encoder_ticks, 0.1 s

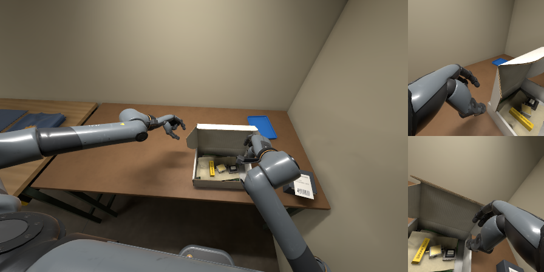R joints -5 19 -34 134 -16 -73 50, 487 -105 270, 29 20 -94, 95 -14 26, 43, tips 16 17 124, 26 76 125, 6 77 124, -15 77 121. L joints 43 80 -68 112 75 -14 47, 580 198 228, -3 -57 -82, -99 15 -7, 26, tips 17 -17 124, 26 -75 125, 6 -44 75, -13 -40 67. Torso joints 833. Base. Head 9 49. Camera 127 12 745, 65 10 -75, 15 -99 0
1995,2265,1658,3573,1867,1212,2619,43,16,17,124,26,76,125,6,77,124,-15,77,121,2543,2962,1273,3326,2898,1883,2586,26,17,-17,124,26,-75,125,6,-44,75,-13,-40,67,833,0,0,2048,2146,2603

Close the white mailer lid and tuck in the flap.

1992,2285,1782,3569,2057,1194,2568,42,16,17,124,26,76,125,6,77,124,-15,77,121,2543,2962,1273,3326,2899,1883,2585,26,17,-17,124,26,-75,125,6,-44,75,-13,-40,66,833,0,0,2048,2147,2603
